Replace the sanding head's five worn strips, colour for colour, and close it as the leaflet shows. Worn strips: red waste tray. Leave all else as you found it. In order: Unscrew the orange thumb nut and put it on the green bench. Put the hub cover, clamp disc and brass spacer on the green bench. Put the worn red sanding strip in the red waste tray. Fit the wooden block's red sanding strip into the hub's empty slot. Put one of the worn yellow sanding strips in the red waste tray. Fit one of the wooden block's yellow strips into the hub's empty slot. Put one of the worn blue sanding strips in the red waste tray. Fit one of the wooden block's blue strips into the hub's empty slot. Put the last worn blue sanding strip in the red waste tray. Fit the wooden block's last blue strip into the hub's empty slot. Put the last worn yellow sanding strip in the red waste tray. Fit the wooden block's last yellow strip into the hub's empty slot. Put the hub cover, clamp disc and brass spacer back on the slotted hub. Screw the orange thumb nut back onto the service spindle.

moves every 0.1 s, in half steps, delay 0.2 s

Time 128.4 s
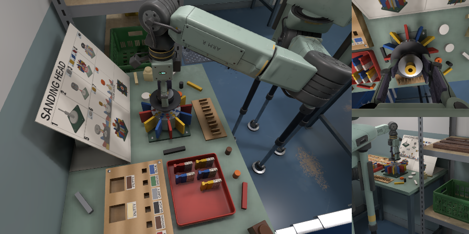C553 R489607355500600500495500600054e573567329

R500510500
R500510500
R500508500
R500506500
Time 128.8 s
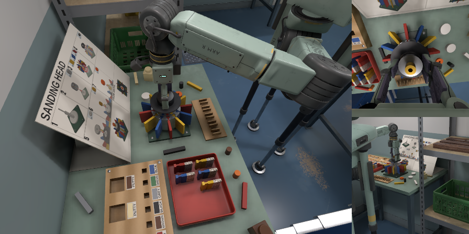C553 R489610355500600500495500600054e573569328

hold
R500500500
hold
hold
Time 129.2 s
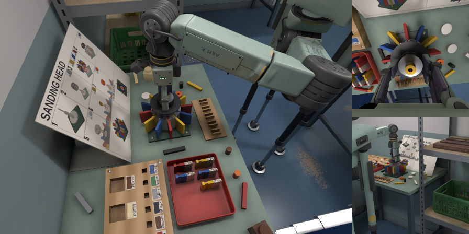C553 R489611355500600500495500600054e573569328

R500500500
R499504499
R499506499
R500508500
R500508500
R500510500
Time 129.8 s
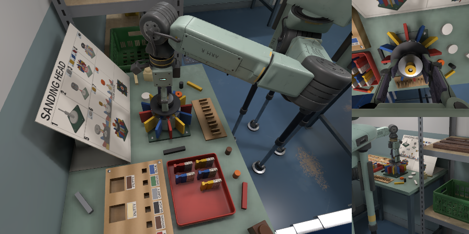C553 R489612355500600500495500600054e573570328

R500508500
R500508500
R500508500
R500508500
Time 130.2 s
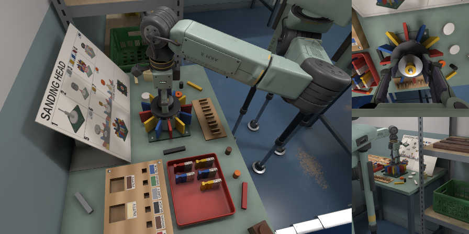C553 R489615355500600500495500600054e573571327

R500508500
R500508500
R500510500
R500510500
